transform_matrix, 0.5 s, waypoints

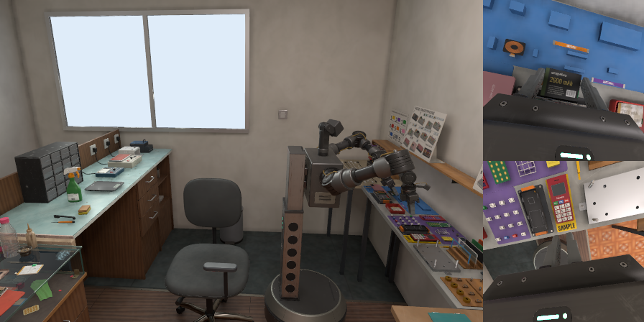R 476 -299 1014, 25 0 -97, 0 -100 -1, 13. L 611 248 910, 57 2 -82, 0 -100 -2, 69. Base. Camera -318 -1877 1754, -7 96 -29, 100 7 0
right matrix: 0.968 -0.005 0.253 0.476 -0.006 -1.000 0.004 -0.299 0.253 -0.006 -0.968 1.014; gripper: 0.013
left matrix: 0.825 -0.003 0.565 0.611 -0.016 -1.000 0.018 0.248 0.565 -0.024 -0.825 0.910; gripper: 0.069
base: 0.000 0.000 0.000

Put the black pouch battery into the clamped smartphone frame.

right matrix: 0.967 -0.005 0.253 0.476 -0.006 -1.000 0.004 -0.299 0.253 -0.005 -0.967 1.014
left matrix: 0.838 -0.009 0.546 0.540 -0.026 -0.999 0.022 0.237 0.545 -0.032 -0.838 0.906; gripper: 0.063
